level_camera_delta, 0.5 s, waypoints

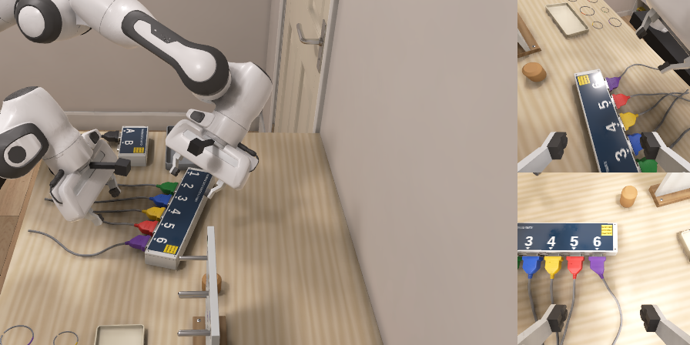R -260 868 1042, 52 85 -10, -19 1 -98, 80. L -87 858 1124, -49 69 -53, -84 -20 51, 80. Camera 992, 4 59 81, 100 -7 0

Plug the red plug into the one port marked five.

R495495492499501500500 L501495503500500500500
